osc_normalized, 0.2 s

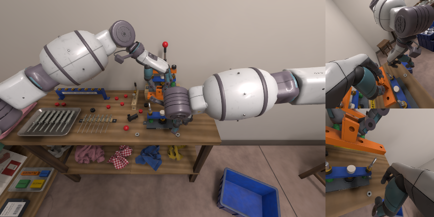R 604 -89 93, -8 6 -100, 76 -64 -10, 29, tips 24 23 134, 24 92 136, 9 54 93. L 717 15 236, 2 -5 -100, -1 100 -5, 20, tips 21 -37 153, 33 -78 155, 9 -78 155. Base. Head 0 46. Camera 214 0 620, 69 0 -72, 0 -100 0

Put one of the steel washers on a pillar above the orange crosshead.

[0.000, 0.000, 0.000, 0.000, 0.000, 0.000, 0.57, 0.000, 0.009, -0.001, 0.000, -0.006, 0.001, 0.000, 0.000, 0.000, -0.083, 0.037, 0.007, 0.008, 0.001, -0.005, 0.91, 0.000, 0.000, 0.000, 0.000, 0.000, 0.000, 0.000, 0.000, 0.000, 0.000, 0.000, 0.000, 0.000, 0.000]
